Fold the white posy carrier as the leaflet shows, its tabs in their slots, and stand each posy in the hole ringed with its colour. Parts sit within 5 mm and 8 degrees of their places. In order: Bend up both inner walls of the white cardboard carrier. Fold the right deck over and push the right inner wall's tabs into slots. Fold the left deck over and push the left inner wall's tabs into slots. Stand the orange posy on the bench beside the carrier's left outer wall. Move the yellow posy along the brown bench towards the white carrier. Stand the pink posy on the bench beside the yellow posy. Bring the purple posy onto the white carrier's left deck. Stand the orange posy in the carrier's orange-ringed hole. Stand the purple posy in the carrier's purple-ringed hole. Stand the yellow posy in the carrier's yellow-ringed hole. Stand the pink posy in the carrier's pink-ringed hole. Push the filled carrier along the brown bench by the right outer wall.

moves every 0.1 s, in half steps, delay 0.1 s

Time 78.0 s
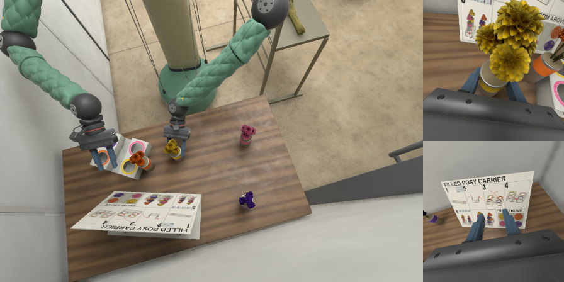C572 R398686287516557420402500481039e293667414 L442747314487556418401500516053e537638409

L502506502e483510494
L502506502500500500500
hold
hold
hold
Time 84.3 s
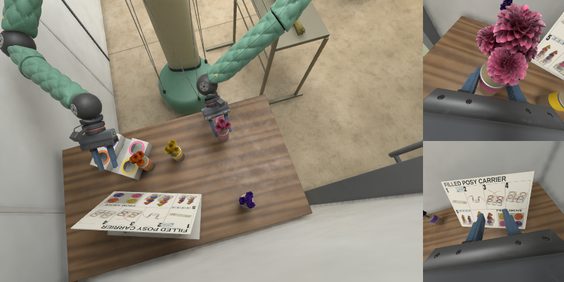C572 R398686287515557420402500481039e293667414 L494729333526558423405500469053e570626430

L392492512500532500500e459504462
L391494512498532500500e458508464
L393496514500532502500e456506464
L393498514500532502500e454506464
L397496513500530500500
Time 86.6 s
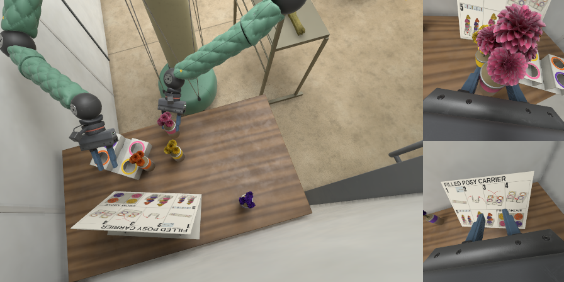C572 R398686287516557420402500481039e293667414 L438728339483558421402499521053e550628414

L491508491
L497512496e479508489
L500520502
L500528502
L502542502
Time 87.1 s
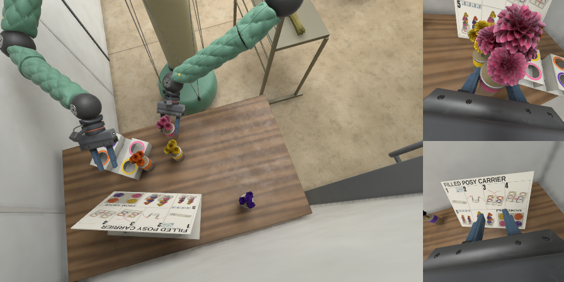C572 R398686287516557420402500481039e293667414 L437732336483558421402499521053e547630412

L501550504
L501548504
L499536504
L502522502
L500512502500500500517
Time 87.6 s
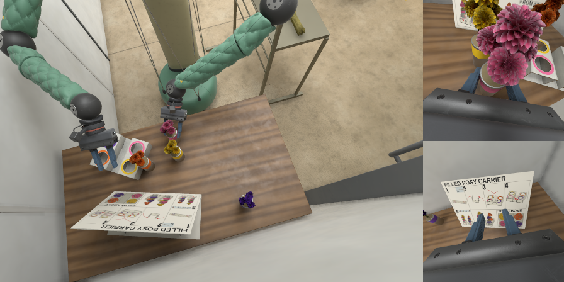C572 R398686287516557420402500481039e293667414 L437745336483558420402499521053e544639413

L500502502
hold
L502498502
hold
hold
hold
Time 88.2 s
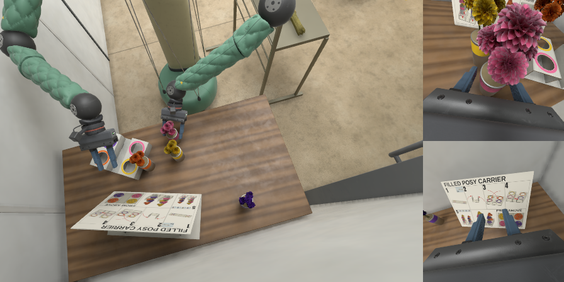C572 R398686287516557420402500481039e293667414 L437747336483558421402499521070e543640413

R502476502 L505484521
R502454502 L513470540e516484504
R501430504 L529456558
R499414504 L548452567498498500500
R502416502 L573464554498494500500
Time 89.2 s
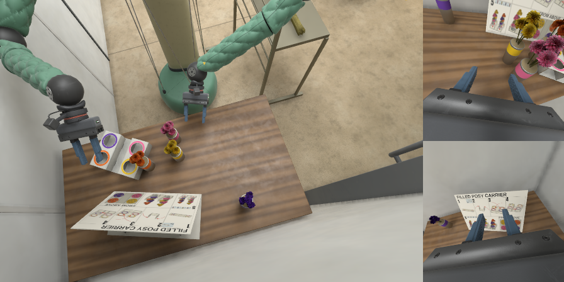C572 R398661287515557420402500481039e292658408 L467736350490557418401500512070e567631428

L588496447498490500500
L581494438498490500503
L580496432498488500500e501488496
L578496428498488500503e493490489
L578496428498490500500e491494489
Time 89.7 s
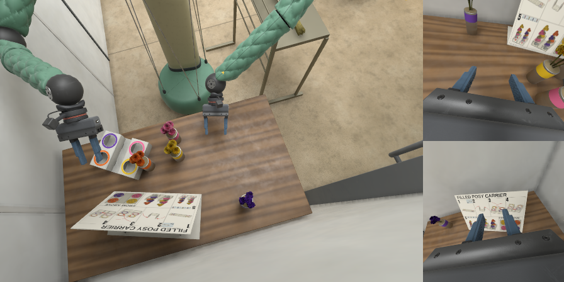C572 R398661287515557420402500481039e292658408 L489736335497555417400500503073e574627435

L576496431498490500500
L572496427498490500500
L565496424498490500504
L556494415498490500500
L542494409498490500500e448508449
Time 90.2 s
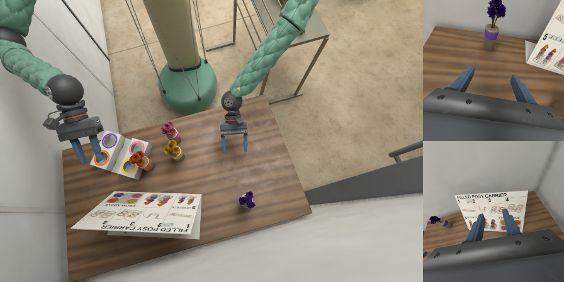C572 R398661287515557420402500481039e292658408 L511736311506554416400500493080e573625433

L527496403498488498500
L515494401498490498500
L505494416498492500500
L501494432498494500500
L498494453
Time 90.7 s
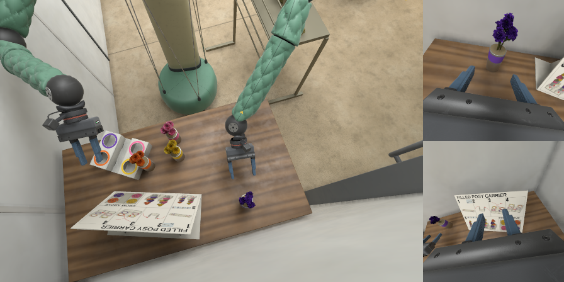C572 R398661287515558420402500481039e292658408 L517736285513553416401500484080e561627421

L500494470
L500496486
hold
hold
hold
hold
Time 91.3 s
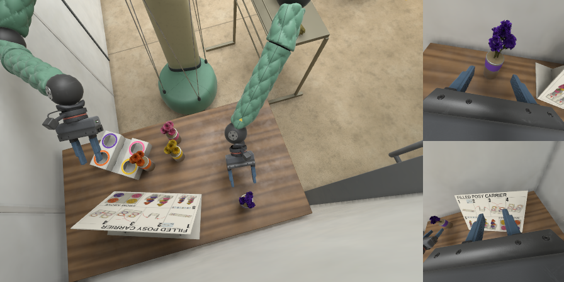C572 R398661287515557420402500481039e292658408 L517735279514552416401500484080e555629417

hold
L498496502
hold
L497496504
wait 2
L502508484
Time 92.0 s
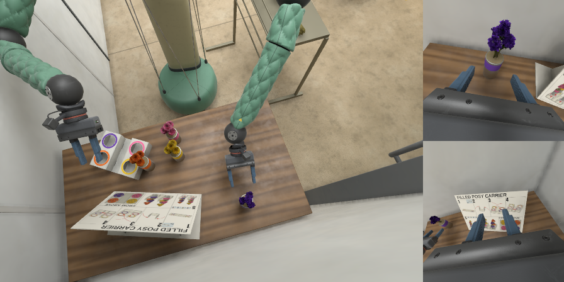C572 R398661287515557420402500481039e292658408 L517735279514552416401500484080e555629417

L505520462
L505532444
L509536435
L508530443
L507520461
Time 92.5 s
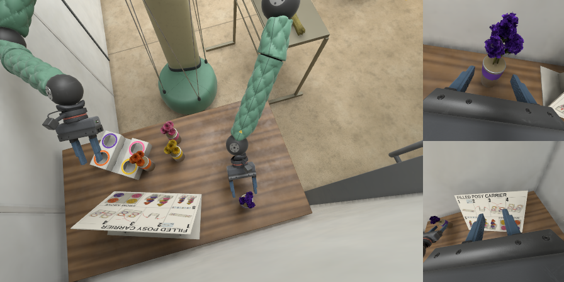C572 R398661287515557420402500481039e292658408 L518741269514552416401500484080e543637411

L505510478
L503504492
L502500498
hold
hold
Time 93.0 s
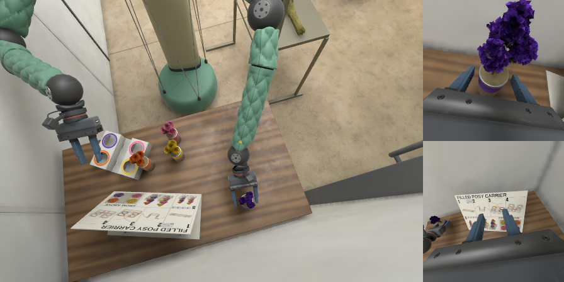C572 R398661287516557420402500481039e292658408 L520746260514552416401500484080e534642409

L501498504500500500464
hold
L501498504
hold
hold
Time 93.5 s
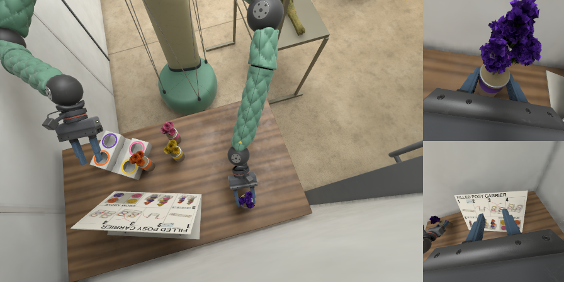C572 R398661287516557420402500481039e292658408 L520746260514552416401500484053e534642408

hold
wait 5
L503496506
hold
hold
hold
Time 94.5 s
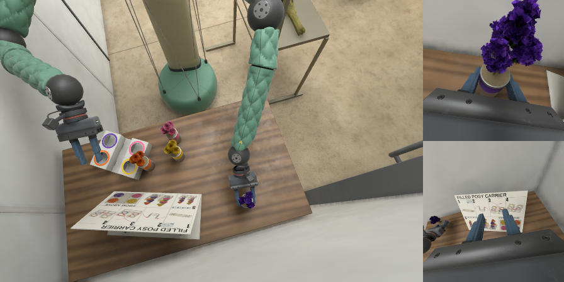C572 R398661287516557420402500481039e292658408 L520746260514552416401500484053e534642409

L499486504
L497472506
L491454509e486474484
L482440516500502500500
L467422522500504500500
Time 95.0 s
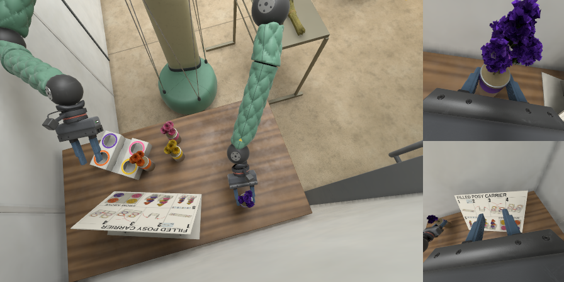C572 R398661287516557420402500481039e292658408 L519739260514552416401500484053e537637408

L458412531502506500500
L447408533502506500500
L445408533500506500500
L443408535500506500500
L445410533500506500500
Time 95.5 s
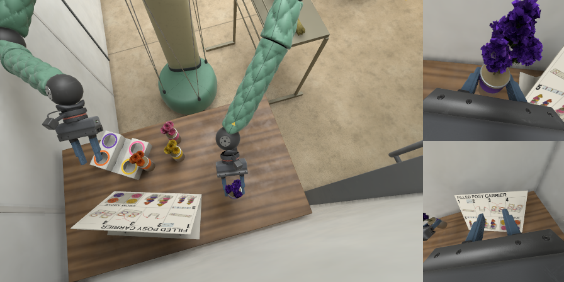C572 R398661287516557420402500481039e292658408 L506716268510552415401500489053e548617410

L445408533500506500500e497440492
L445408533500506500500
L441410535500506500500
L436414538500506500500
L430428543500506500500
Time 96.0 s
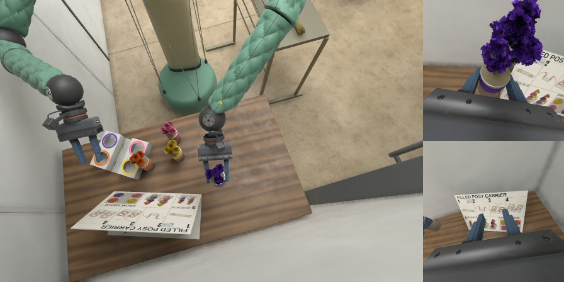C572 R398661287516557420402500481039e292658408 L491692277505552415400500494053e554598412

L421442548500506500500
L412460553500506500500
L410476555500506500500e467492477
L406488558500506500500e463500475
L408494556500506500500e457504472
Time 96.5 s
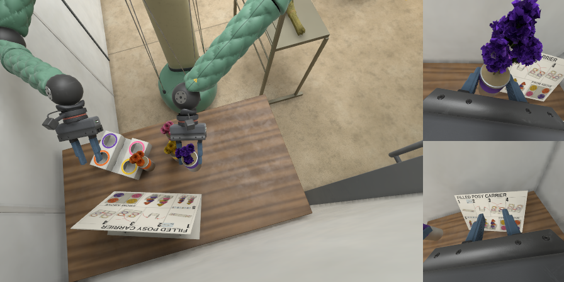C572 R398661287516557420402500481039e292658408 L468681291500552415400500500053e552589411

L406498556500506500500e457512472
L410502557500506500500e457518472
L408510558500506500500e452524469
L412526557500506500500e448530469
L418540552500506500500
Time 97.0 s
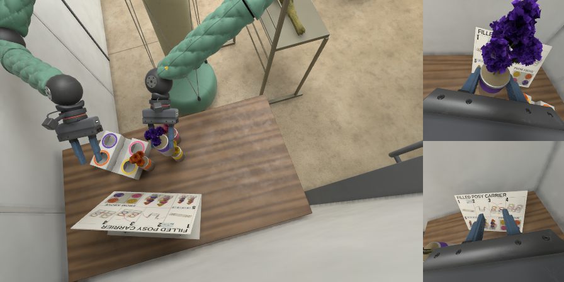C572 R397661287516557420402500481039e292657408 L443683306496552415400500505053e544590406

R502496502 L423554548500506500500
L432564543500506502500
L438574542500506502500
L442578541500506500500
L442580541500506500500e438566480
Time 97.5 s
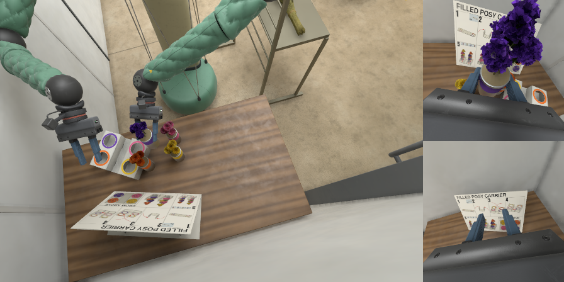C572 R397661287516557420402500481039e292658408 L424699317491553415401500510053e532603399

L442576539500506500500e440566484
L442574539500506500500e441570488
L449568536
L458556529500504500500
L471540522
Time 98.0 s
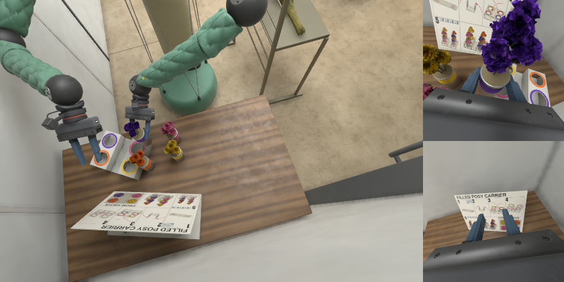C572 R397661287516557420402500481039e292658408 L407722327487553416401500515053e517620396

L480528517
L489514511
L495506507
L499500504
hold
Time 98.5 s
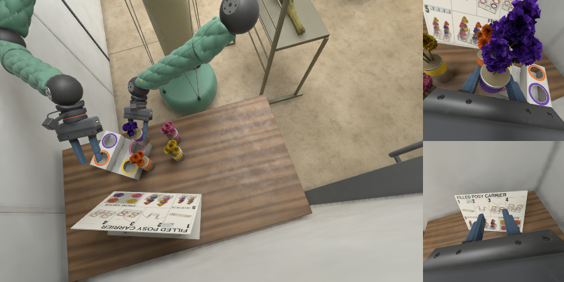C572 R397661287516557420402500481039e292658408 L402728330486553416401500516053e512627396

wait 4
L504496503
hold
L504496503
hold
hold
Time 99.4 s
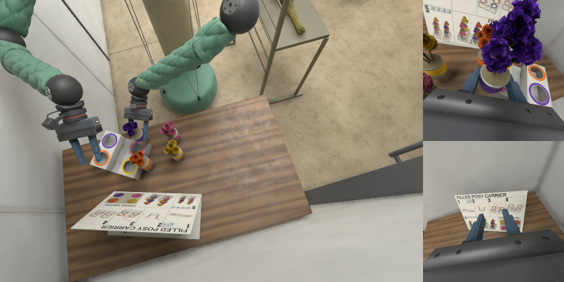C572 R397661287516557420402500481039e292658408 L403728330486553416401500516053e513627396

L497500496
L491504491
L493508493
L498512498
L500520500
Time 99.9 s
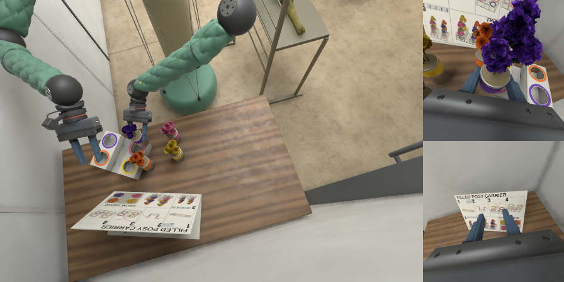C572 R397661287516557420402500481039e292658408 L401730328486553416401500516053e511628395

L502530502
L501544504e479538505
L501568504e473548506
L502570502e475546507
L502564500e477542507
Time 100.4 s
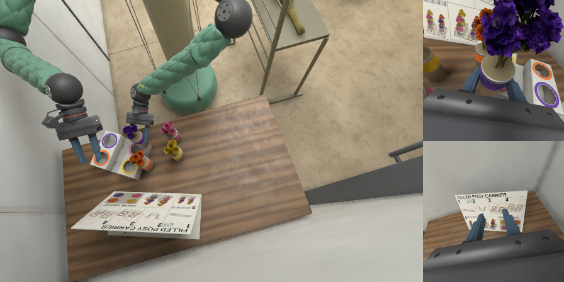C572 R398661288516557420402500481039e292658408 L401738328486551415401500516053e508634396

L502552502e481532506
L504536503504500501517
hold
hold
hold
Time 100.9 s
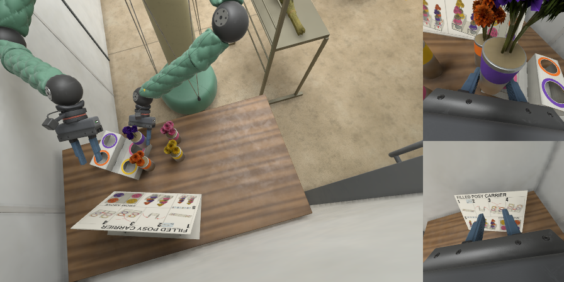C572 R397661287516557420402500481039e293658408 L401744328486551415401500516053e506639397

hold
hold
hold
hold
hold
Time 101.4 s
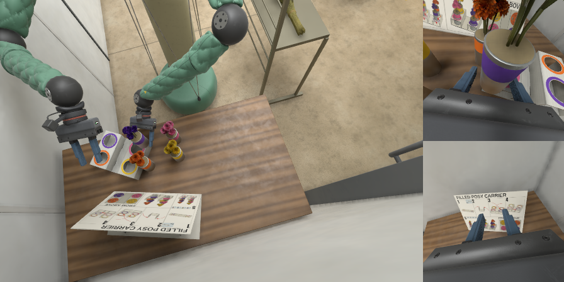C572 R397661286516558420402500481039e292658408 L401747327486552416401500516070e506640397

hold
hold
hold
L502500500
hold
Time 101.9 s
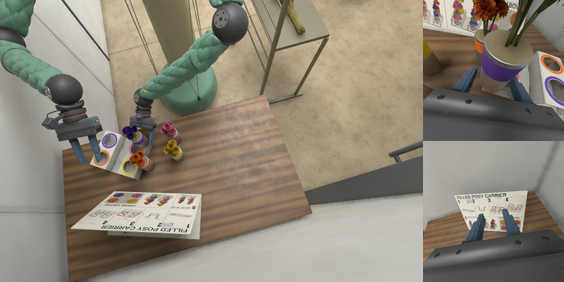C572 R397661287516557420402500481039e292658408 L401747328486552416401500516070e506640397

hold
L505484523
L508468545
L512448562
L513432568
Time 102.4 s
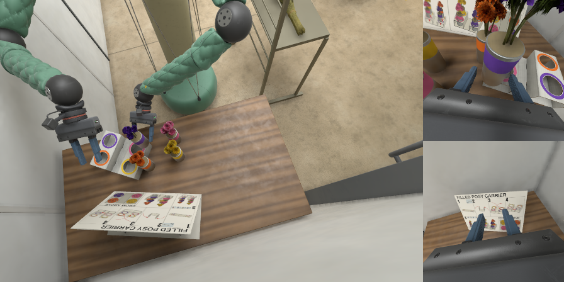C572 R397661287516557420402500481039e292658408 L402743334486553416401500516070e509638398

L509410556e529450494
L507402535e521440491
L509408538e525446495
L515426552e530462502
L518454563e526482505
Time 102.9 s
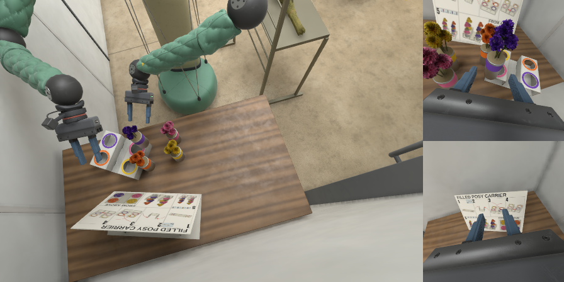C572 R397661287516557420402500481039e292658408 L405720348486553416401500516070e518624397

L520482565e519500507
L517498555
L511500538
L506498519
hold
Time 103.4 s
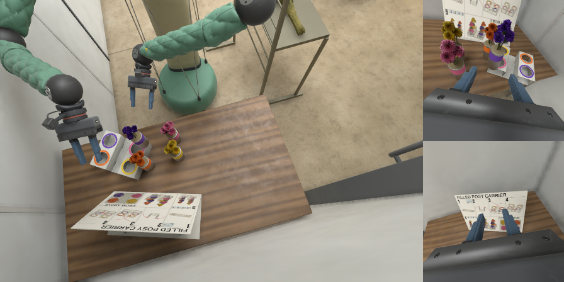C572 R398661287516557420402500481039e292658408 L408716361486553416401500516070e524623398

L502498502
hold
R505496505500500502507 L502498500
R520502513500494502500 L498504486
R537508523500484500518 L492510467500500500503
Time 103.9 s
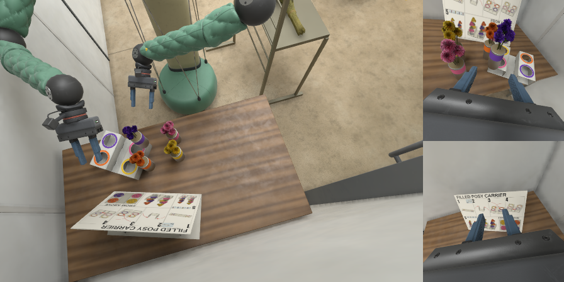C572 R397661287515558420402500481039e292658408 L408716361486553416401500516070e524623399

R556516534500474500500 L485516448
R569520539500468500511e510504497 L480520435502500500504
R579524545500464500500e513502494 L479524427
R577522546500464500507e515504494 L483526427502500500503
R571520544500468500500e515504492 L487532432
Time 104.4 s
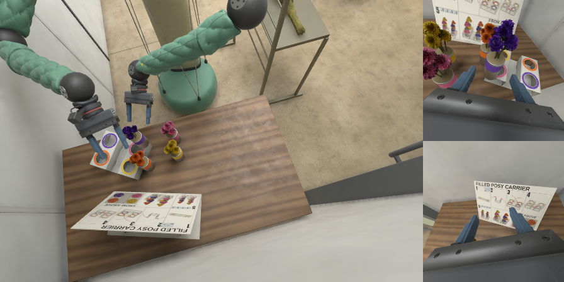C572 R415667297536558427411500455075e293659408 L404723343487554417401500516079e518625397

R560514536500474498504e515502492 L488534436
R545510528500480498500e515500492 L492530453502500500500
R531506522500486500500 L494520467
R520502515500492500500 L499512480
R513500510500494500500 L501506490
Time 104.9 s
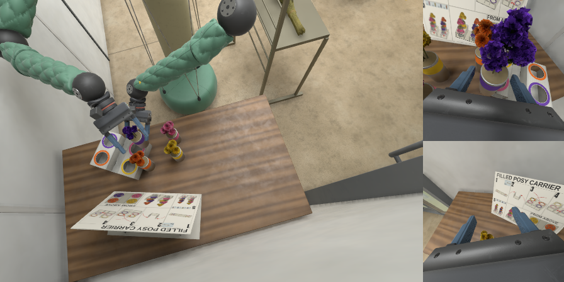C572 R427671304550557435421500439079e294659408 L401731329487555417401500516078e510629395

L503502496
hold
hold
L499496504500500500465
hold
L502498502
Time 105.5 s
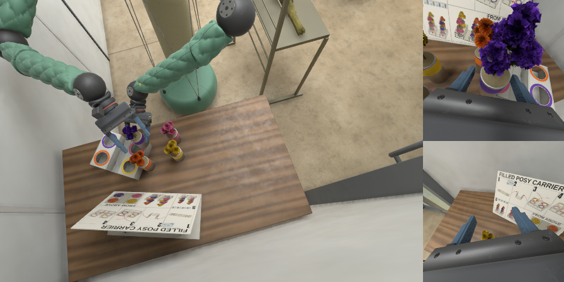C572 R428671305552557436422500437079e295659407 L401732328487555417401500516078e510630395

hold
hold
hold
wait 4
R506496503
R508496503
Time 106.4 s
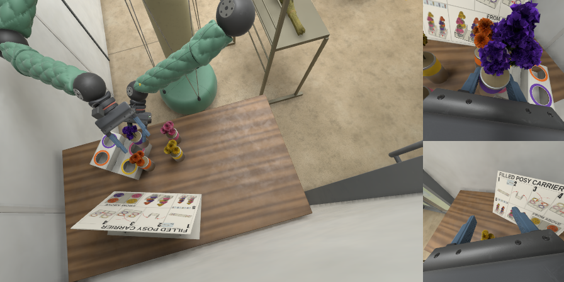C572 R428671305552557436422500437079e295659407 L400732328487555417401500516053e510630395

hold
hold
hold
Re514512498
Re527538508
Re538560517
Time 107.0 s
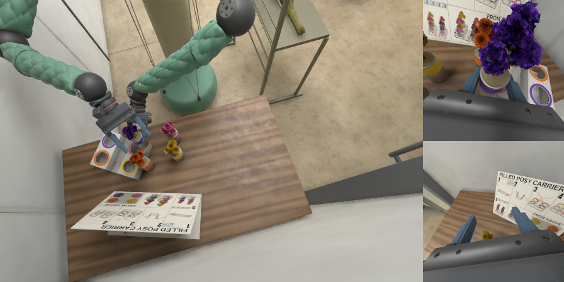C572 R428671305552557436422500437079e295660407 L400732328487555417401500516053e510630395

Re545568522
Re551568523
Re553564523
Re557562524
Re561562524 L502498502
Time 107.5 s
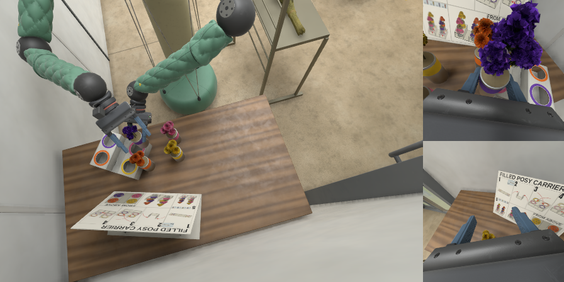C572 R429671305552558437422500437079e306677414 L401732328487555417401500516053e510630395

Re565560525
Re569556525
Re573552526
Re577550526
Re579546525
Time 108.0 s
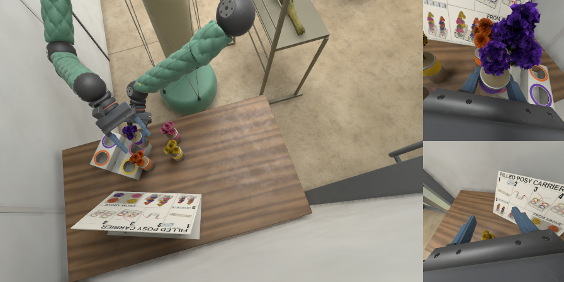C572 R428671305552558437423500437079e322694423 L400732328487555417401500516053e510630395

Re583542525
Re572530520
hold
hold
hold
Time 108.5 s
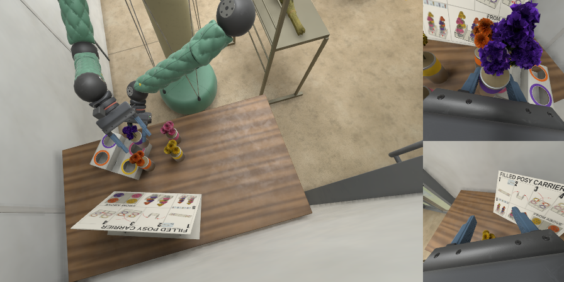C572 R429672305552557437422500437079e338704430 L401732328486555417401500516053e509630395

L502496502
L502488502
L502476502e495486495
L501458508
R499498506 L504446519
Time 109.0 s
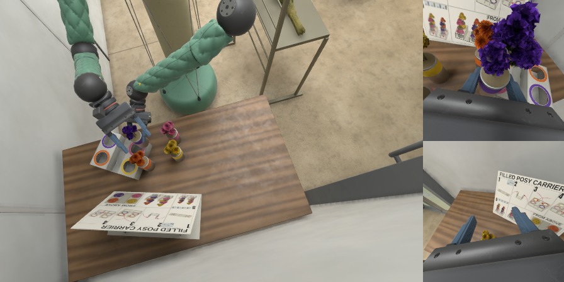C572 R429671305552557436422500437079e338704429 L401730328487555417401500516053e510628395

R484510514 L512452544
R465526522 L519460569
R445546533e462526543 L527474582e535492509
R434558542e452530558 L538488582e539498513
R429566547e443528565 L545496569
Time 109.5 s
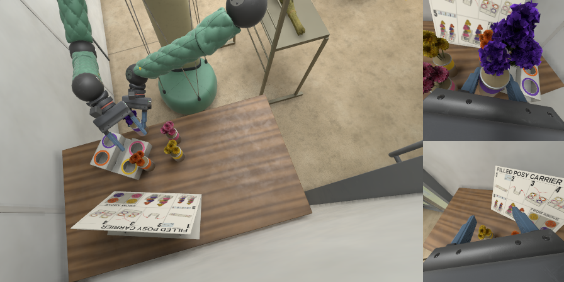C572 R421677309551557436422500437079e332707436 L405719341486555417401500516053e518621396

R429564545498498500500e441522565 L544496550
R430574543 L537498537
R436574540500498500500 L529498526
R445582533 L520500517
R459590523 L511498508
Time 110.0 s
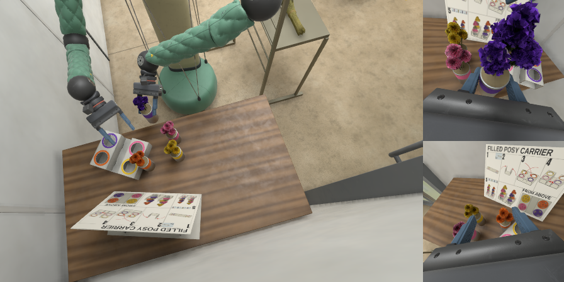C572 R402697321552557437423500436079e314714457 L415719354487555417401500516053e528621400

R474602511500498500500 L505498505
R490598499e506510519
R503590492e519510507
R513574490e525506495
R513552492e522502489
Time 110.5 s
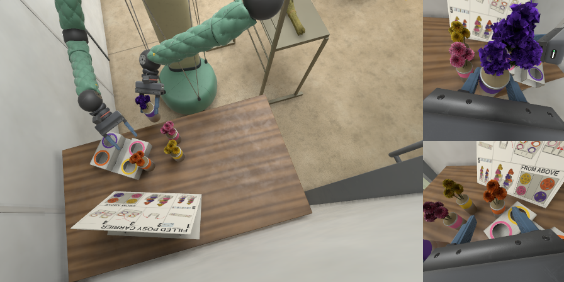C572 R396724322553557437424500435079e310718468 L416719355487555417401500516053e530621401

R509536493e518502486 L502496502
R506520497e516502486
R504510501e512500485
Re508498487
R502498502
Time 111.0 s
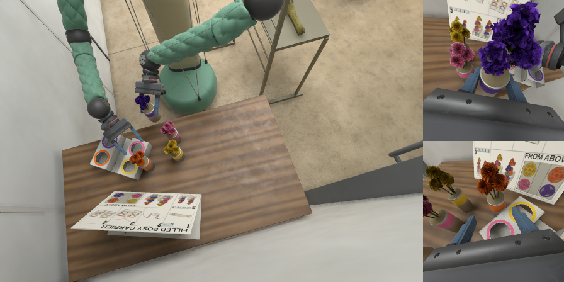C572 R398734320553557437424500435079e313719468 L416719355487555417401500516053e530621401

hold
hold
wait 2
R500496502
hold
hold
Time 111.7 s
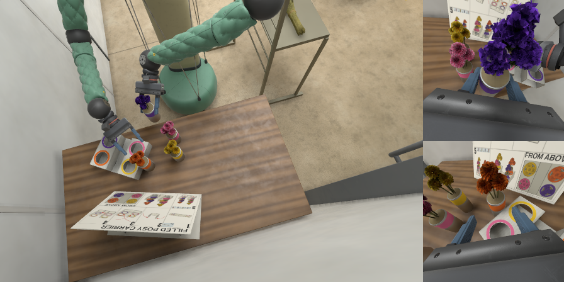C572 R397734320553557437424500435079e313719468 L416719355487555417401500516053e530621401

hold
R506502489
R512510473
R519520462
R524526455
R530530458
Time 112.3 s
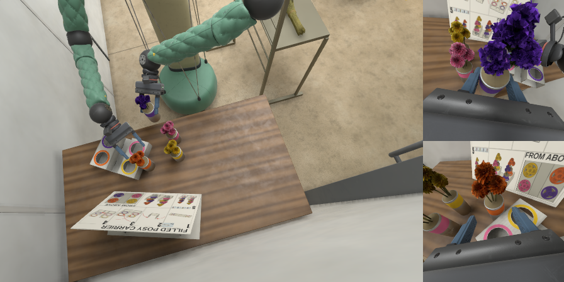C572 R400737314553557437424500435079e316718463 L416719355487555417401500516053e530621401

R533530462
R528524473
R521514481
R511510489
R507504493
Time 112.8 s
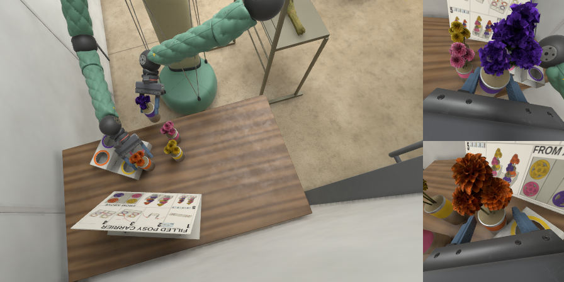C572 R407745304553557437424500435079e325717455 L416719355487555417401500516053e530621401

hold
hold
R502498502500498500465
hold
hold
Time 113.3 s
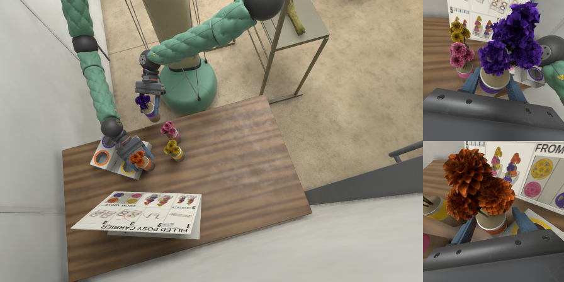C572 R408746303553557438424500435079e326716453 L416719355487555417401500516053e530621401

hold
hold
hold
hold
hold
